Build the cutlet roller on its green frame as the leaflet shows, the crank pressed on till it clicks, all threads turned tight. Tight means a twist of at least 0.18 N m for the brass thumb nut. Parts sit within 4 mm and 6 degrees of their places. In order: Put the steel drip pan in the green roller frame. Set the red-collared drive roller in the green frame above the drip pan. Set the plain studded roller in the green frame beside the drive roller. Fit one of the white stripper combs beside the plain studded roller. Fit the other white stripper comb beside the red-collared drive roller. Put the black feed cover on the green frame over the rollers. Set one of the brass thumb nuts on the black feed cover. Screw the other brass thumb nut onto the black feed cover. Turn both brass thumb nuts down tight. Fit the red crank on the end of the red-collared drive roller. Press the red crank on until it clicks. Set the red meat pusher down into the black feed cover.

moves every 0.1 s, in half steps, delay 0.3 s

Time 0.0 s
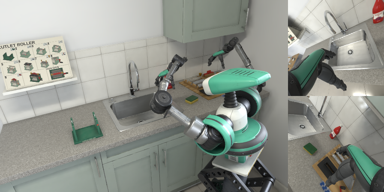C528 R634649638500600500426500568096t515488623i521606624m504606625r487607622l472604602e691667592 L531652571500600500573500432096t515512623i521394624m504394625r487393622l472396602e515631480

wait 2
R498502501
R494504502498500501500
R489508505
R486512507497500502500
R480516509496498505500e491510508
R474520508496498505500e486516512
R468522510496498505500e488516508
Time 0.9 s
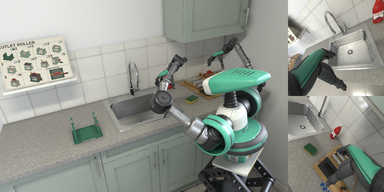C528 R633650639500600499426501568096t515488623i521606624m504606625r487607622l472604602e691667592 L531652571500600500573500432096t515512623i521394624m504394625r487393622l472396602e515631480

R464522511496498505500e488508508
R460524508496496505500e484510511
R451528507495496506500e480514514
R444526507495496506500e479506515
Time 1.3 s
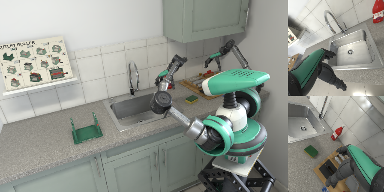C528 R626655641496600496425500566096t515488623i521606624m504606625r487607622l472604602e689670594 L531651571500600500573500432096t515512623i521394624m504394625r487393622l472396602e515630480

R439526506495494503500e474508515
R435524501497494502500e474504515
R432520496498492504500e476498514
R431522495498492504500e476498514
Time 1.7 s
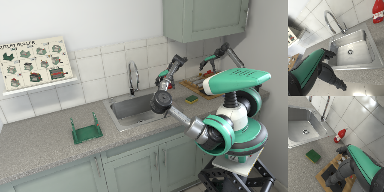C528 R616660642493599492423500564096t515488623i521606624m504606625r487607622l472604602e684672597 L531652571500600499573500432096t515512623i521394624m504394625r487393622l472396602e515631480

R428520494499494503500e471494515
R428520491500494500500e475488513 L500498500
R430516487502492499500e476484512
R437516486503494501500e478484510
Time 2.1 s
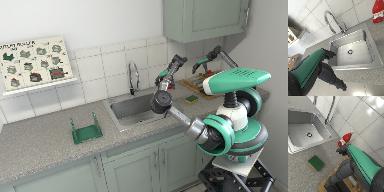C528 R601664642492599490420500560096t515488623i521606624m504606625r487607622l472604602e678672600 L531652571500600500573500432096t515512623i521394624m504394625r487393622l472396602e515631480

R440514488504494499500e481482508
R446512489503494498500e477478509
R450510488505496497500e478476508
R459510490505498497500e482476505
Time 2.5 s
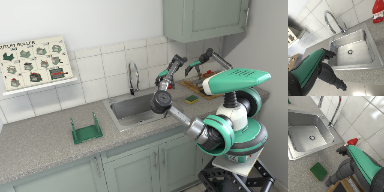C528 R587668640493599491417500556096t515488623i521606624m504606625r487607622l472604602e673668603 L531652571500600499573500432096t515512623i521394624m504394625r487393622l472396602e515631480

R464508491505498497500e490476502
R471508493505498497500e491476501
R476508497506500498500e490478502
R480504499506500498500e494480502
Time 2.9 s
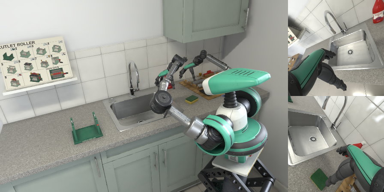C528 R577670638497600494415500553096t515488623i521606624m504606625r487607622l472604602e669663604 L531652571500600500573500432096t515512623i521394624m504394625r487393622l472396602e515631480

R484504499505500497500e494486502
R489502498503500498500e496490501
R493502500e496494501
R497500499502500499500e499492498 Le500500500
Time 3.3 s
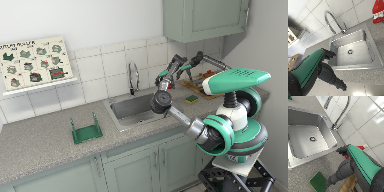C528 R572672637499600499415500553096t515488623i521606624m504606625r487607622l472604602e667659604 L531652571500600500573500432096t515512623i521394624m504394625r487393622l472396602e515631480

hold
R499500498
hold
hold
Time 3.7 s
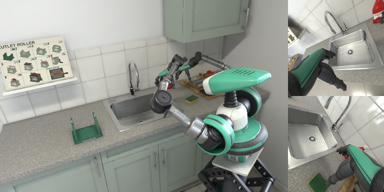C528 R571672637500600500415500553096t515488623i521606624m504606625r487607622l472604602e666657604 L531652571500600499573500432096t515512623i521394624m504394625r487393622l472396602e515631480

hold
B501499497
B503497488
R501500502 B506494476
B508490464
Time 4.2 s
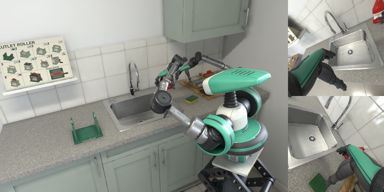C528 R571672637500600500415500553096t515488623i521606624m504606625r487607622l472604602e667657604 L531652571500600500573500432096t515512623i521394624m504394625r487393622l472396602e515631480

B511487454
B513484444
B515482436
B516480429
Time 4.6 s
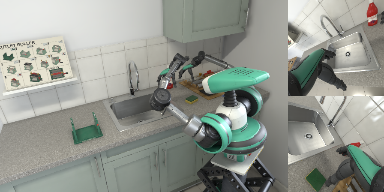C528 R583672644500600500420500559096t515488623i521606624m504606625r487607622l472604602e678657604 L538652581500600500568500426096t515512623i521394624m504394625r487393622l472396602e515631495

B517479424
B517478420
B518477419
B518477419
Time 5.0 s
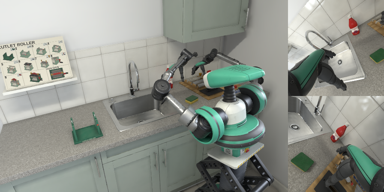C528 R615672659500600500432500574096t515488623i521606624m504606625r487607622l472604602e702657600 L559652605500600500552500415096t515512623i521394624m504394625r487393622l472396602e521631527

B517478422
B516480426
B515482433
B514484440
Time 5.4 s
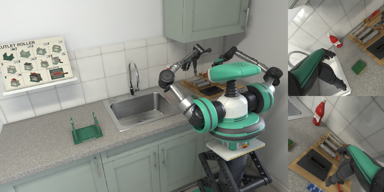C528 R658672667500600500452500588096t515488623i521606624m504606625r487607622l472604602e729657589 L591652628500600499531499405096t515512623i521394624m504394625r487393622l472396602e535631560

B512486450
B509489460
B506492471
B504495483
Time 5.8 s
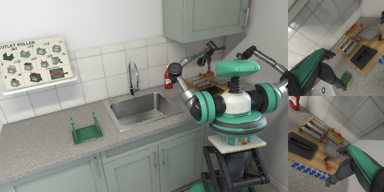C528 R693672666500600500469500595096t515488623i521606624m504606625r487607622l472604602e746657578 L620652641500600499512500401096t515512623i521394624m504394625r487393622l472396602e550631583

hold
hold
hold
hold
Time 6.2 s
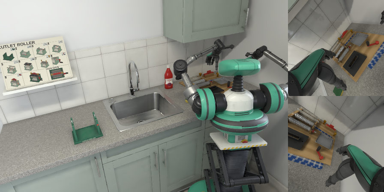C528 R707672664500600500476500597096t515488623i521606624m504606625r487607622l472604602e752657573 L632652644499600500505500400096t515512623i521394624m504394625r487393622l472396602e557631590

hold
L500520522500494500500t500499500i500501500m500502500r500502500l500501501
L498542543500490500500t500493501i500507501m500507500r500507500l500505503
L496562561500486500500t500489501i500512501m500512500r500512500l500508504
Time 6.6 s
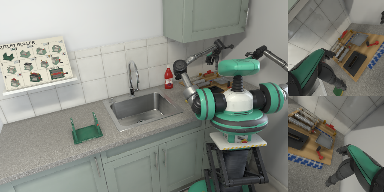C528 R706672664500600500476500597096t515488623i521606624m504606625r487607622l472604602e751657573 L631652644500600500505500400096t515512623i521394624m504394625r487393622l472396602e556631590

L496572571500484500500t500485501i500514501m500512500r500512500l500508504
L495574577500482500500t500487500i500512500m500512500r500512500l501508504
L496574576502482499500t500488500i500511500m500512500r500512500l501507503e529526521
L495574574503480501500t500495500i500502500m500502500r500507500l501508502
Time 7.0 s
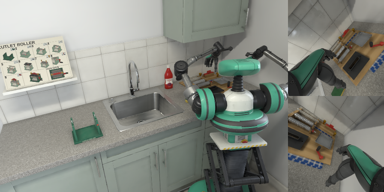C528 R706672664500600500476500597096t515488623i521606624m504606625r487607622l472604602e752657573 L631661653500600499513499401085t515503624i521404625m504403625r488403622l472402606e559636594

L495572574503480501500t501478498i500510499m500506499r500506500l500508501
L497574573502482499500t500497500i500504500m500504500l500503500
L496574576502482499500t500487499i500508500m500506500l499502500
L495574574503482501500t499507500i500499500
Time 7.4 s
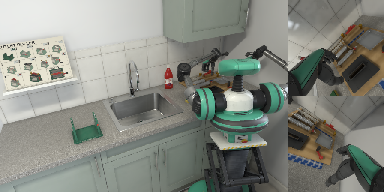C528 R706672664500600500476500597096t515488623i521606624m504606625r487607622l472604602e752657573 L630677669500600499526499403062t515491624i521415626m504413625r488415622l473412609e567642599

L496572571503482501500i500498500m500501500
L498558560503486501500l500501500
L499542544502490499500
L499522523502494499500
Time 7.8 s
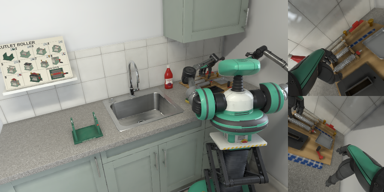C528 R706672664500600500476500597096t515488623i521606624m504606625r487607622l472604602e752657573 L629693685500600499538499408047t515482624i521421625m504419625r488418622l472416609e578652603

hold
hold
hold
L500498500
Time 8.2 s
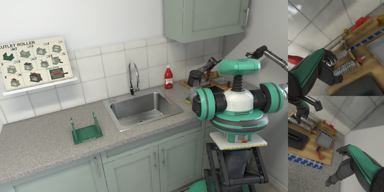C528 R706672664500600500476500597096t515488623i521606624m504606625r487607622l472604602e752657573 L629701693500600500544500410053t515487624i521419625m504419625r488418622l472416609e586656603

hold
L497512499t500495501i500505500m500505500r500505500l500504500
L492534496e479524505
L489546495501500502500t500495500i500505500m500505500r500505500l500504500e475532505
L493544497t500496500i500505500m500505500r500505500l500504500
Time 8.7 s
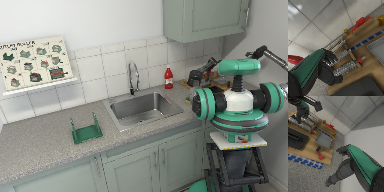C528 R706672664500600500476500597096t515488623i521606624m504606625r487607622l472604602e752657573 L629700693500600500544500410053t515487624i521419625m504419625r488418622l472417609e585657603

L497534499t500496500i500505500m500505500r500505500l500504500
L499524498t500496500i500505500m500505500r500505500l500504500
L502514499t500496500i500505500m500505500r500505500l500504500
Lt500496500i500505500m500505500r500505500l500505500
